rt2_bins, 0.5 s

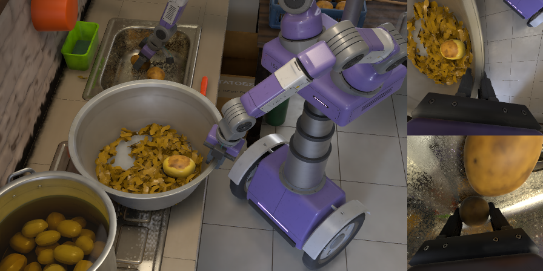R 335 -658 717, 27 -42 -86, 89 45 6, 58. L 561 65 976, 11 -23 -97, -42 87 -26, 19. Camera 1202 763 2184, -42 -50 -76, -78 63 2

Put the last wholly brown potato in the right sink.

0 129 128 125 128 128 128 32 128 128 128 128 128 128 255
